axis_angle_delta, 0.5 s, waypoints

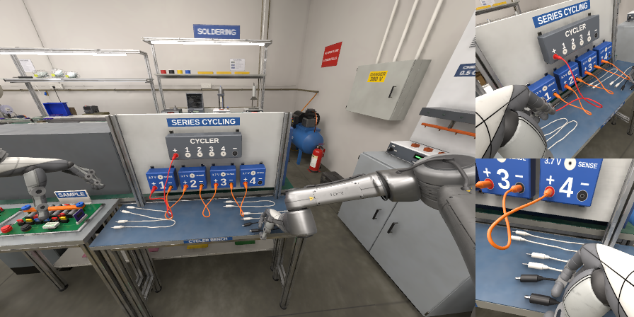R 609 -138 775, 8 46 -88, 99 -15 1, 11, tips 15 26 124, 20 60 120, 7 47 72, -11 43 64. L 514 400 1059, -12 -32 -94, -94 34 1, 104, tips 9 10 133, 25 -112 135, 6 -113 135, -11 -113 131. Base. Camera 147 -6 1340, 90 -7 -44, -8 -100 0

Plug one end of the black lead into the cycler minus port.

right position: 0.6 1.0 -0.5; rotation: -0.15 0.09 0.98 0.6; gripper: 1.1; thumb: 0.1 0.5 -0.1; index: -0.2 1.0 0.4; middle: 0.0 0.1 0.7; ring: 0.0 0.0 0.7
left position: -0.1 0.0 0.0; rotation: -0.87 -0.44 0.22 0.1
base: 0.0 0.0 0.0
